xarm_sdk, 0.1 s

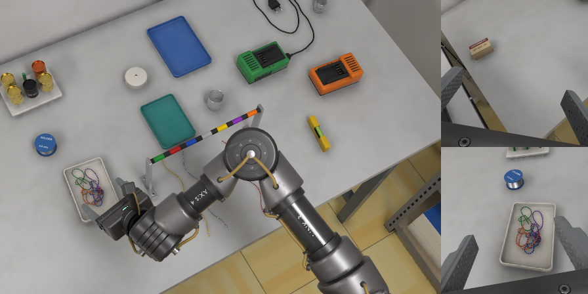R 550 106 150, 79 29 -54, 34 -94 0, 86. L 283 541 204, 80 -29 -52, -54 -72 -43, 110. Camera 27 201 1511, 36 -26 -90, -39 -91 10
right.set_servo_cartesian([550.0, 106.2, 149.6, -179.5, -57.3, 19.5])
right.set_gripper_position(661)
left.set_servo_cartesian([282.7, 541.5, 203.8, -140.6, -47.3, -67.7])
left.set_gripper_position(850)

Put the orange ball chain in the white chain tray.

finish()
